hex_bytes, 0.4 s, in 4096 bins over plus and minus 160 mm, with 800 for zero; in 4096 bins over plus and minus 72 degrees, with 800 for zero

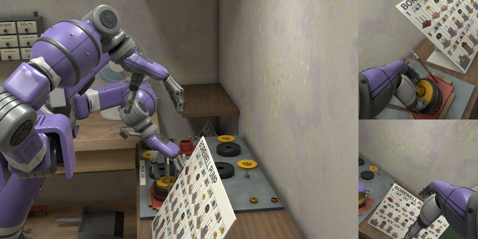R -68 314 988, 0 100 0, 99 0 10, 96, tips 15 -12 123, 21 106 124, 4 106 125, -13 107 122. L -53 623 1249, 1 100 0, -94 1 33, 47, tips 15 -17 124, 24 -79 125, 6 -78 125, -10 -40 66. Base. Camera 707, -1 33 94, 100 3 0

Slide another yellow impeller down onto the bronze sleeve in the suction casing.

8008008008008008000008008008008008008008008008008008008008007FF69C80080080057980284F7F38007A98007FF7A87F0800800800800800800
